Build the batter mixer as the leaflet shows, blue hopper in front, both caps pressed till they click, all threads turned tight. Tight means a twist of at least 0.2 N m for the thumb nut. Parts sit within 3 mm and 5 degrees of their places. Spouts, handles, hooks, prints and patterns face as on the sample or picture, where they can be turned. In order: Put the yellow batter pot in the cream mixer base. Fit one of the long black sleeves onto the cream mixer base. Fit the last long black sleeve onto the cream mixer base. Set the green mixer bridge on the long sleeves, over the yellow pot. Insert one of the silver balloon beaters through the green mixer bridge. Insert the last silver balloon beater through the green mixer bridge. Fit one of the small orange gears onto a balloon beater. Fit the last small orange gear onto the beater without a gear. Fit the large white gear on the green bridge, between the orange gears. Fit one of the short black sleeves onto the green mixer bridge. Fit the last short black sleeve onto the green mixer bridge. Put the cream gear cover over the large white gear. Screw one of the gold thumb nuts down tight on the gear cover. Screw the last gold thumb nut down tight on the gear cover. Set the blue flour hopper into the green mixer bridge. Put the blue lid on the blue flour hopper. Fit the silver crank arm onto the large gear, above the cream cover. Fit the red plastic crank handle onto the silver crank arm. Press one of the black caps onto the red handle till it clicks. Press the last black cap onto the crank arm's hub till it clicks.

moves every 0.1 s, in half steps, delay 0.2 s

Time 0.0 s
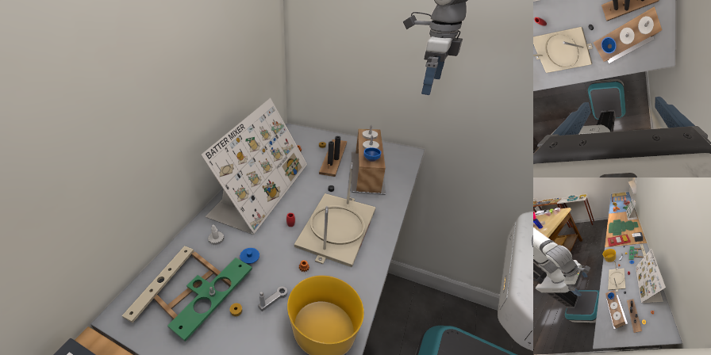C537 R609595472500600500555500583110e649514392

hold
B501500504
B504500515
B508500532
R496500499 B512501551
B516501569
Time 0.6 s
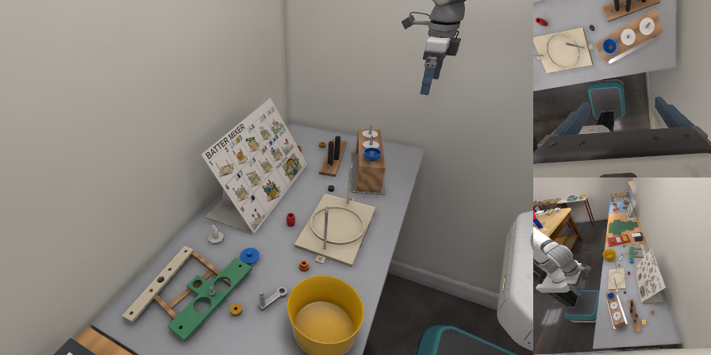C537 R606594472500600500553500585110e647514392

B519502582
R498502499 B520502593
B521503599
B521505601
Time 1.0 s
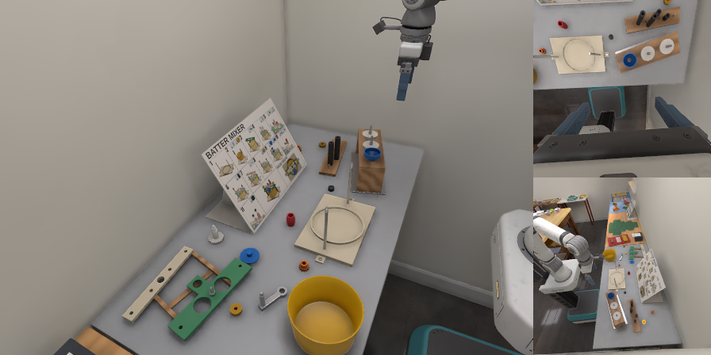C537 R582595463500600500539500592110e637514392

B520506595
R498500499 B516506585
B514508569
B512511547
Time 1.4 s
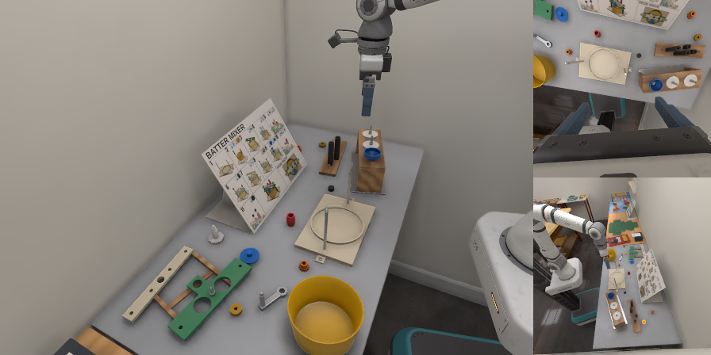C537 R555595445500600500516500599110e624514388

R497500498 B506511528
R505498506 B503511513
R508498506 B508513504
B520513503
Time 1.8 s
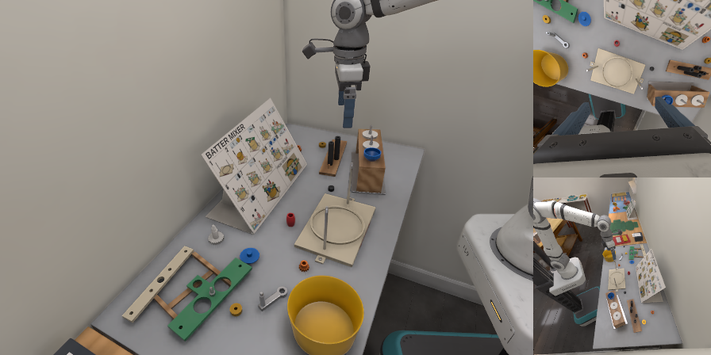C537 R545595438500600500508500600110e619514386

B532512494
B540509484
B543508482
B541508482
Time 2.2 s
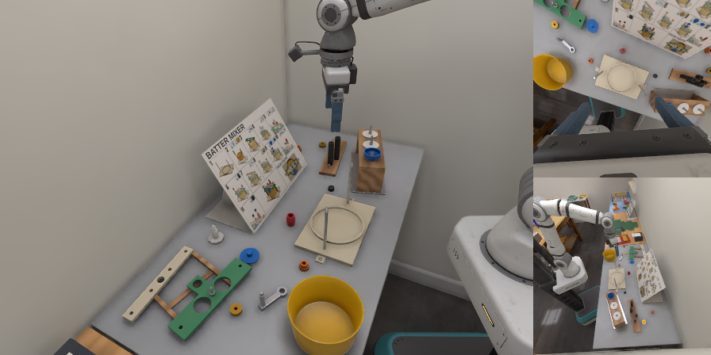C537 R532595433500600500504500600110e608514385

B535508482
B525507481
B514508481
hold
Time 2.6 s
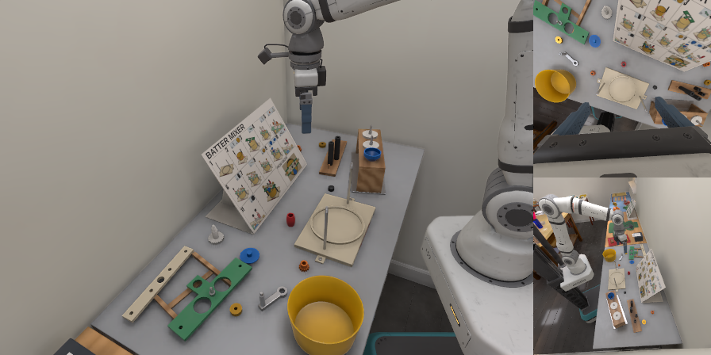C537 R519595434500600500504500600110e595514385

hold
hold
hold
hold
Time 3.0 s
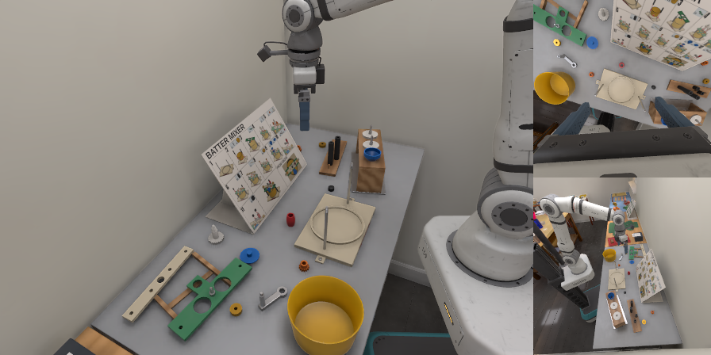C537 R520595436500600500507500600110e595514386

hold
hold
hold
hold
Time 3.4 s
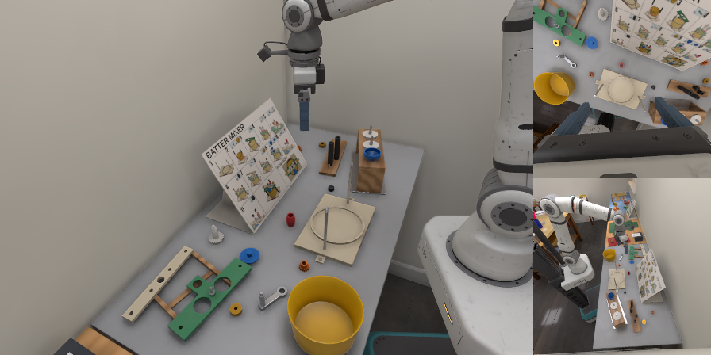C537 R520595436500600500507500600110e594514386

hold
R497488476500506500500 B500500500
R490482447503514499500
R488502412503524499500
R480532389503532499500
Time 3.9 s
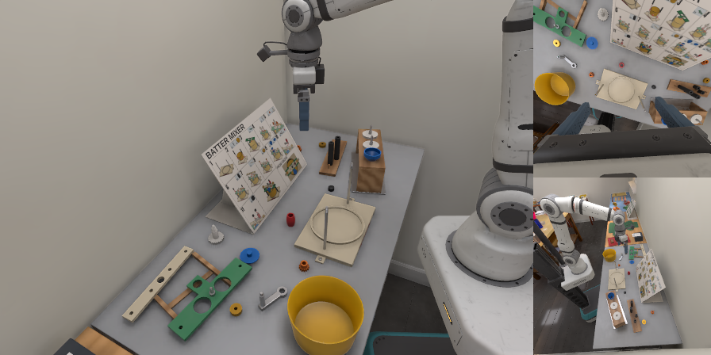C537 R520593433500600500510500600110e597514384

R477554382503538499500
R483560381503542499460
R484568382503546499460
R480574384504548498460
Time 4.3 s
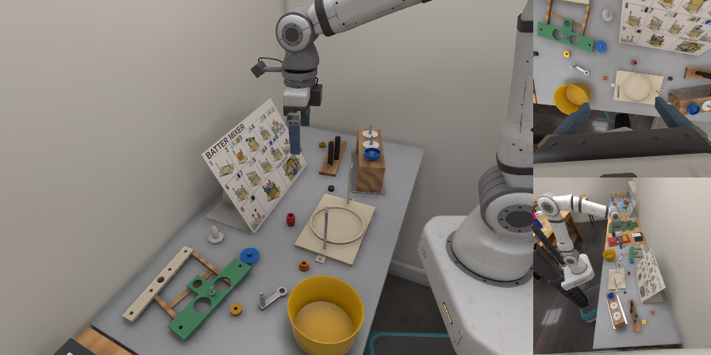C537 R515600410501600503534497594110e597513378

R482576385502548497500
R484578387502548497500
R484582389501548498500
R483586391501546498460
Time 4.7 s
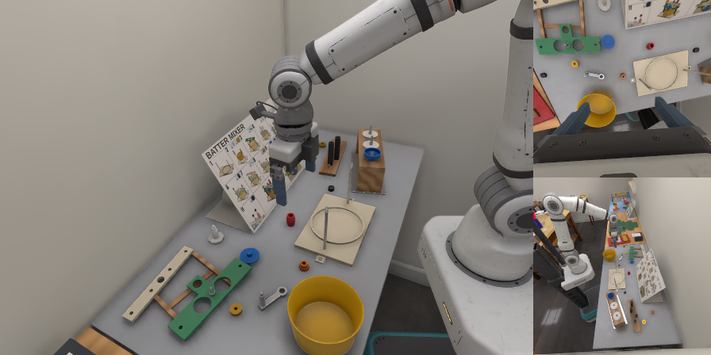C537 R511618383505600506567493574107e589515374

R485588395501544498460
R486592398501544496460
R486596405499540497460
R486598415499534497460
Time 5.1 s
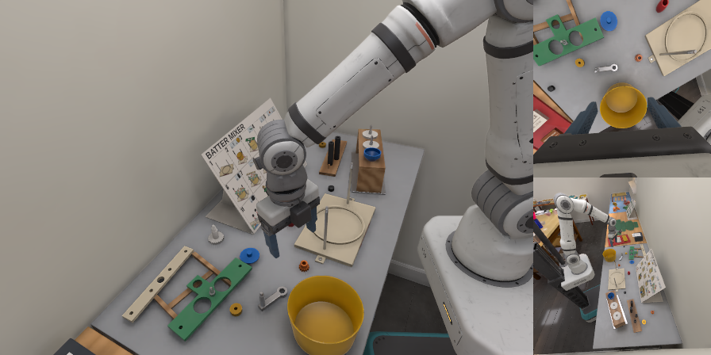C537 R508636361509599505587490548071e574520367

R491588440500526500465
R496572468500518500500
R499542487
hold
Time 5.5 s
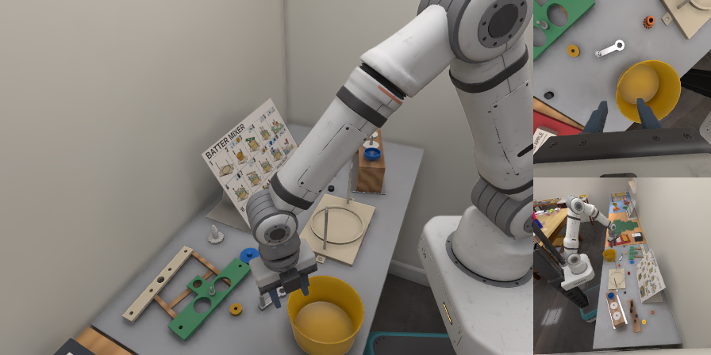C537 R505655347511599504595488530035e560528360

hold
hold
R501524503
R501548503
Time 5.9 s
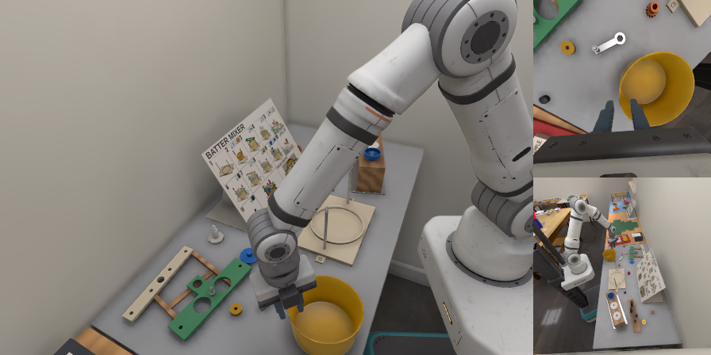C537 R505657347511599504595489529027e559529359

R501554503
R500544500499500502473
R502526501
R502510501
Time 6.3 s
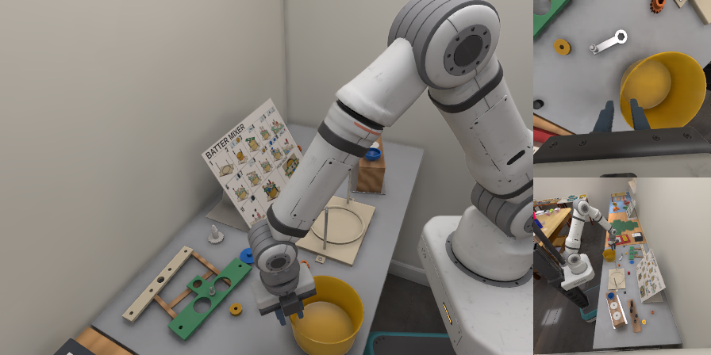C537 R505666347511599503595489529027e553534358

hold
R500500500
hold
hold
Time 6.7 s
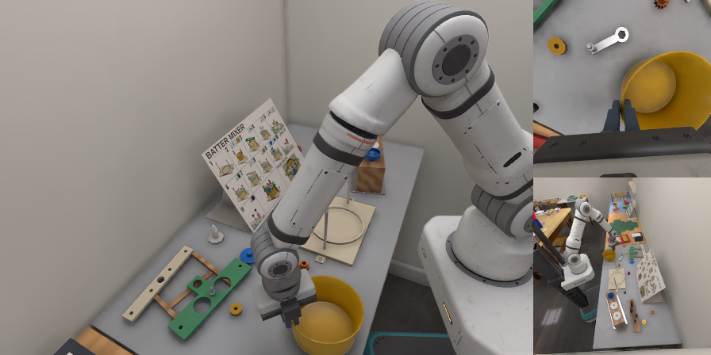C537 R506668347510599503595489529005e552534358

hold
hold
R505472503500502500500
R516444511500504500500
R542422531500510500500
